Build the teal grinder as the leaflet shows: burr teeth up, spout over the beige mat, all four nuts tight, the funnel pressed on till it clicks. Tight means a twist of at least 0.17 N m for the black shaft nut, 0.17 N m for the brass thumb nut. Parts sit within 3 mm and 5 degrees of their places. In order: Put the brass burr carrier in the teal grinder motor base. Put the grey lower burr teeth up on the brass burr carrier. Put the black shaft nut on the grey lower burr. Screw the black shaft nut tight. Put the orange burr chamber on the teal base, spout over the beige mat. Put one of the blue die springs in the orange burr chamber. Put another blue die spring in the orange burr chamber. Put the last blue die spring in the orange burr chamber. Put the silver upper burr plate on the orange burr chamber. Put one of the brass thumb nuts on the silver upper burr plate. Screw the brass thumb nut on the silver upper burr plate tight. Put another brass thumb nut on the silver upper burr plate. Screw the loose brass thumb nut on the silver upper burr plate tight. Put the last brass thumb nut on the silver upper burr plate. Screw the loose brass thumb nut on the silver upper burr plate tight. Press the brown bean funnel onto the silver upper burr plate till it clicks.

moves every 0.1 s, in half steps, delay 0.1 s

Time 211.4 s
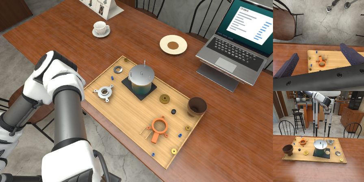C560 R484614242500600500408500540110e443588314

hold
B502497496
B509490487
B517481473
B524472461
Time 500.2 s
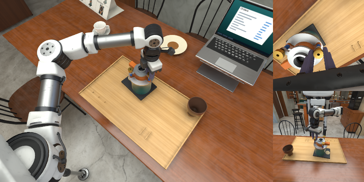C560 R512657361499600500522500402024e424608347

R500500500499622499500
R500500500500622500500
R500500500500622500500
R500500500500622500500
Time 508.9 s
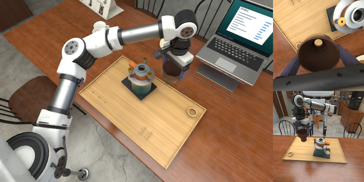C560 R532635354501600500440500580089e445601344

R419452549
R415472553500502500500
R415492553e421486499
R419514549e421490496
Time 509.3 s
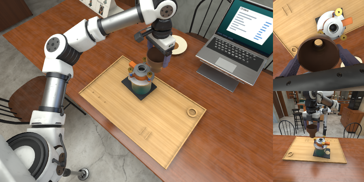C560 R514629365501600500441500581089e431598345

R430524540
R453530529500502500500
R474528517
R490518507
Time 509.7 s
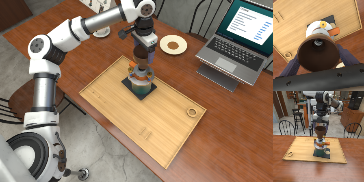C560 R504634371501600500441500581089e421600345

hold
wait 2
R500502500
R499506501
R499508501
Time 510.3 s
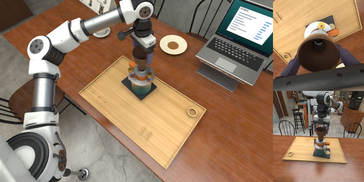C560 R503635371500600500441500581089e420601345

R499508501
R500508500
R500510500
R500510500
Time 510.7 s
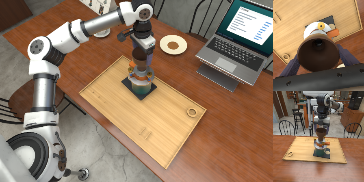C560 R503637372500600500441500581089e420602345

R500508500
R500508500
R500508500
R500508500
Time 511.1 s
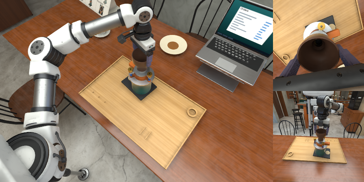C560 R503639372500600500441500581089e419603345

hold
R500504500
hold
hold
R500500500
R500496500
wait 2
R500496500500500500514
R500496500500500500511
hold
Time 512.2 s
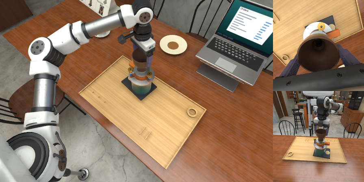C560 R503639372500600500441500581089e419603345

hold
hold
hold
hold
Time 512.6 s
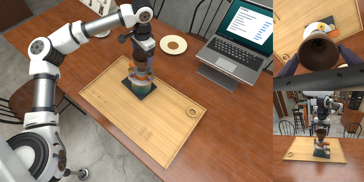C560 R503639372500600501441500581100e420602345

hold
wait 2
R500484500
R499466499500500500510
R494444494
